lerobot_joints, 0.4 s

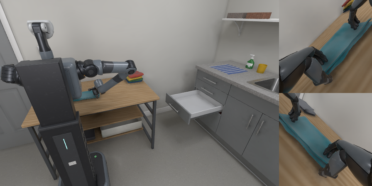R joints 10 87 -66 133 -18 -41 95, 405 -229 805, 13 1 -99, 97 20 13, 46, tips 17 15 124, 26 78 124, 6 78 125, -15 78 121. L joints 70 47 -117 126 -3 -67 115, 413 4 805, 12 -5 -99, -94 31 -13, 46, tips 17 -16 123, 26 -78 125, 6 -78 124, -15 -78 121. Torso joints 654. Base. Camera -920 -238 1515, 83 -28 -48, -33 -94 -1
{"right_j1.pos": 9.7, "right_j2.pos": 87.2, "right_j3.pos": -66.5, "right_j4.pos": 132.5, "right_j5.pos": -17.9, "right_j6.pos": -40.6, "right_j7.pos": 95.0, "right_grip.pos": 48, "right_thumb_x.pos": 16.9, "right_thumb_y.pos": 15.4, "right_thumb_z.pos": 123.7, "right_index_x.pos": 26.4, "right_index_y.pos": 77.8, "right_index_z.pos": 124.5, "right_middle_x.pos": 5.6, "right_middle_y.pos": 77.8, "right_middle_z.pos": 124.8, "right_ring_x.pos": -15.4, "right_ring_y.pos": 77.9, "right_ring_z.pos": 120.8, "left_j1.pos": 69.8, "left_j2.pos": 47.1, "left_j3.pos": -116.6, "left_j4.pos": 126.1, "left_j5.pos": -2.5, "left_j6.pos": -67.2, "left_j7.pos": 115.2, "left_grip.pos": 47, "left_thumb_x.pos": 17.2, "left_thumb_y.pos": -15.9, "left_thumb_z.pos": 123.3, "left_index_x.pos": 26.4, "left_index_y.pos": -78.0, "left_index_z.pos": 124.7, "left_middle_x.pos": 5.6, "left_middle_y.pos": -78.1, "left_middle_z.pos": 124.4, "left_ring_x.pos": -15.4, "left_ring_y.pos": -78.1, "left_ring_z.pos": 120.9, "t1.pos": 654.3, "forward.pos": 0.0, "left.pos": 0.0, "turn_left.pos": 0.0}

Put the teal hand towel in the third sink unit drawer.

{"right_j1.pos": 8.4, "right_j2.pos": 85.4, "right_j3.pos": -66.0, "right_j4.pos": 130.4, "right_j5.pos": -21.3, "right_j6.pos": -39.9, "right_j7.pos": 96.7, "right_grip.pos": 48, "right_thumb_x.pos": 17.0, "right_thumb_y.pos": 15.1, "right_thumb_z.pos": 123.7, "right_index_x.pos": 26.2, "right_index_y.pos": 78.0, "right_index_z.pos": 124.5, "right_middle_x.pos": 5.6, "right_middle_y.pos": 77.9, "right_middle_z.pos": 124.8, "right_ring_x.pos": -15.2, "right_ring_y.pos": 78.1, "right_ring_z.pos": 120.8, "left_j1.pos": 68.4, "left_j2.pos": 46.6, "left_j3.pos": -116.9, "left_j4.pos": 124.3, "left_j5.pos": -5.4, "left_j6.pos": -66.8, "left_j7.pos": 116.2, "left_grip.pos": 48, "left_thumb_x.pos": 17.2, "left_thumb_y.pos": -15.7, "left_thumb_z.pos": 123.3, "left_index_x.pos": 26.2, "left_index_y.pos": -78.2, "left_index_z.pos": 124.7, "left_middle_x.pos": 5.6, "left_middle_y.pos": -78.5, "left_middle_z.pos": 124.3, "left_ring_x.pos": -15.2, "left_ring_y.pos": -78.3, "left_ring_z.pos": 120.9, "t1.pos": 653.9, "forward.pos": 0.0, "left.pos": 0.0, "turn_left.pos": 0.0}
